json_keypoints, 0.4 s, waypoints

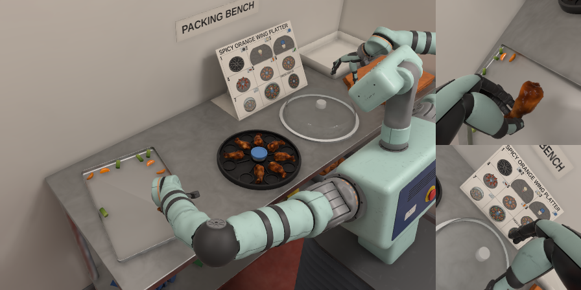R 423 -332 242, 0 0 -100, 100 0 0, 81, tips 13 -10 103, 18 89 104, 3 90 105. L 471 439 77, 1 1 -100, -97 26 -1, 14, tips 13 -25 104, 18 -53 105, 3 -52 105. Base. Camera -245 819 1024, 58 -48 -66, -64 -76 -1
{"right": {"points": [423.1, -331.5, 361.6, 372.5, -331.5, 241.8, 473.1, -331.6, 241.5], "thumb": [12.6, -10.3, 103.3], "index": [17.8, 89.0, 104.3], "middle": [3.4, 89.6, 105.3]}, "left": {"points": [470.0, 438.5, 197.1, 454.9, 443.7, 76.9, 487.9, 434.9, 77.2], "thumb": [12.6, -25.5, 104.3], "index": [18.0, -52.9, 105.3], "middle": [3.0, -51.7, 104.7]}, "base": [0.0, 0.0, 0.000]}

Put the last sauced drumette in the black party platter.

{"right": {"points": [423.2, -331.4, 361.7, 372.7, -331.3, 241.8, 473.3, -331.3, 241.6]}, "left": {"points": [478.1, 280.0, 197.3, 470.2, 281.5, 77.2, 489.9, 278.6, 77.5], "thumb": [14.3, -37.3, 100.7], "index": [17.5, -44.8, 102.5], "middle": [3.2, -48.2, 103.2]}, "base": [0.0, -0.1, 0.000]}
